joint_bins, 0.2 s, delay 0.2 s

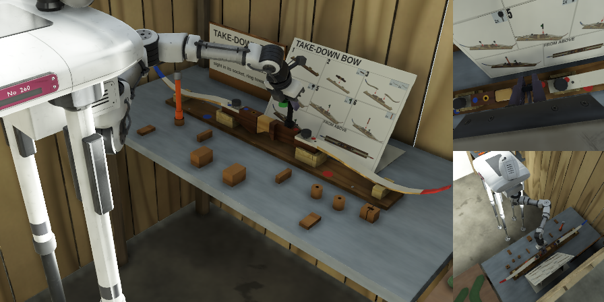R joints -40 101 92 98 -71 -70 -64, 878 -89 963, 55 0 -83, -1 -100 0, 15. Torso joints 612. Base. Camera -317 -922 1682, 62 58 -53, 69 -73 1

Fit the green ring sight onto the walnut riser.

128 125 130 129 133 129 126 1 128 128 128 128
